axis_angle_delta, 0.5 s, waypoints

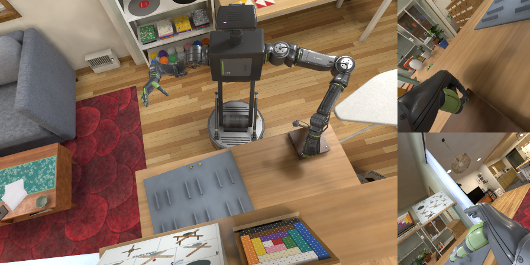R 315 -398 1211, 79 61 -8, 60 -73 32, 96, tips 15 -12 123, 21 106 124, 4 106 125, -13 107 122, -28 104 102. L 484 382 912, 0 0 -100, -99 13 0, 0, tips 16 -42 121, 17 -55 123, 7 -44 69, -10 -41 61, -21 -40 55. Base. Camera 940 12 2226, -39 -16 -91, -8 99 -14

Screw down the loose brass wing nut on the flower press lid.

right position: 0.1 0.0 0.0
left position: 0.0 0.2 -0.2; rotation: 0.01 0.00 -1.00 36.6; gripper: 0.1; thumb: -0.1 0.6 0.2; index: -0.1 -0.4 0.1; middle: 0.0 0.0 -0.3; ring: 0.0 0.0 -0.1; little: 0.0 -0.1 -0.2
base: 0.0 0.0 0.1
